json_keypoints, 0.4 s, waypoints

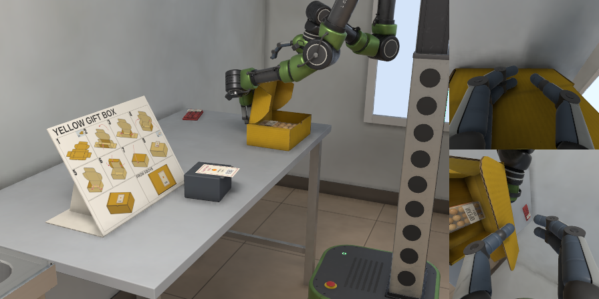R 427 14 311, 83 -5 -55, 55 -4 84, 31, tips 0 -25 145, 12 24 147, -12 23 147. L 525 16 79, -8 -41 -91, 7 -91 40, 20, tips 0 19 145, 12 -18 146, -12 -18 147. Base. Camera -177 1975 632, 37 -88 -31, -92 -39 0
{"right": {"points": [326.7, 20.2, 377.0, 412.7, 14.8, 289.6, 440.8, 12.9, 332.4], "thumb": [0.0, -24.6, 145.1], "index": [11.5, 23.9, 146.5], "middle": [-11.5, 23.5, 146.6]}, "left": {"points": [535.4, 65.4, 187.8, 526.9, -1.7, 86.7, 524.0, 34.6, 70.7], "thumb": [0.0, 18.6, 145.1], "index": [11.5, -18.0, 146.5], "middle": [-11.5, -18.5, 146.8]}, "base": [0.0, 0.0, 0.000]}

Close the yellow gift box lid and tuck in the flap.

{"right": {"points": [333.4, 19.8, 366.2, 415.3, 14.8, 275.0, 445.2, 12.7, 316.3], "thumb": [0.0, -24.9, 145.1], "index": [11.5, 23.7, 146.5], "middle": [-11.5, 23.1, 146.6]}, "left": {"points": [537.0, 51.5, 188.1, 522.2, -14.9, 87.2, 522.7, 22.1, 70.9], "thumb": [0.0, 18.9, 145.2], "index": [11.5, -18.4, 146.7], "middle": [-11.5, -19.5, 146.4]}, "base": [0.0, 0.2, 0.000]}
